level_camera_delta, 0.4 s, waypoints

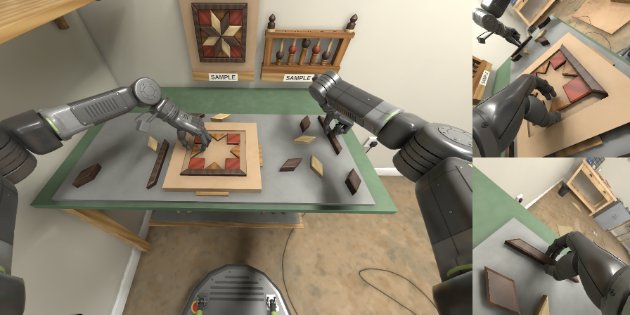R 366 479 509, 0 100 0, 100 0 4, 16, tips 15 32 125, 24 62 126, 6 63 125, -10 40 65, -21 39 59. L -140 460 412, -1 100 1, -100 -1 1, 33, tips 15 -22 125, 24 -69 126, 6 -70 126, -10 -41 61, -22 -40 55. Base. Head 1 47. Camera 518, 0 78 62, 100 0 0

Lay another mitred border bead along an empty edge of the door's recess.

R496456500500497500484t501511496i499495498m499495498r500500495l501501496 L485488529500475500504t500501500i500496500m500497500r500500503l500501503 B500500500
